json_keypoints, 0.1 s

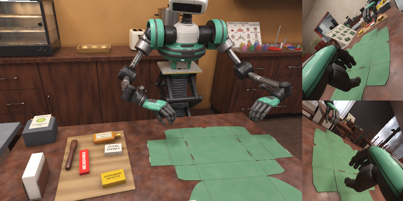R 561 -235 848, 25 44 -86, 43 75 50, 31, tips 15 24 124, 21 70 125, 4 70 125, -12 71 122, -28 73 109. L 589 193 842, 17 -47 -87, -30 81 -50, 31, tips 15 -24 124, 21 -69 125, 4 -70 126, -12 -71 122, -28 -72 109. Base. Camera 1320 -464 1331, -88 17 -44, 18 98 2
{"right": {"points": [531.0, -287.5, 951.4, 550.0, -254.1, 834.9, 571.8, -215.7, 860.6], "thumb": [14.9, 23.7, 124.4], "index": [20.9, 69.7, 124.9], "middle": [4.1, 69.8, 124.8], "ring": [-12.4, 70.6, 121.7], "little": [-27.7, 72.8, 109.2]}, "left": {"points": [567.9, 249.2, 946.0, 581.0, 213.9, 829.3, 596.3, 172.4, 854.7], "thumb": [15.0, -23.7, 124.4], "index": [20.9, -69.5, 124.9], "middle": [4.2, -69.7, 125.5], "ring": [-12.4, -70.8, 121.7], "little": [-27.7, -72.4, 109.5]}, "base": [0.0, 0.0, 0.000]}

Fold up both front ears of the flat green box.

{"right": {"points": [524.2, -286.4, 926.0, 543.2, -253.0, 809.5, 565.0, -214.6, 835.3], "thumb": [15.0, 23.7, 124.4], "index": [20.9, 69.9, 125.0], "middle": [4.1, 69.9, 124.8], "ring": [-12.5, 71.4, 121.8], "little": [-27.6, 72.6, 109.2]}, "left": {"points": [562.1, 241.8, 921.2, 575.3, 206.6, 804.4, 590.8, 165.1, 829.8], "thumb": [15.2, -23.6, 124.4], "index": [20.9, -69.7, 125.0], "ring": [-12.4, -71.6, 121.7], "little": [-27.7, -72.3, 109.4]}}
